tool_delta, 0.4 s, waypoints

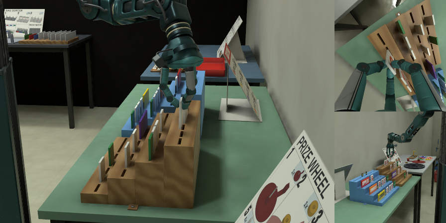R 35 285 985, 1 100 4, -39 -4 92, 9, tips 0 -14 152, 10 6 151, -12 7 153. Base. Camera 519, 0 30 95, 100 1 0

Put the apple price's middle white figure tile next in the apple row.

R477579463501500500491t500503499i492495496m506497497 B500500500
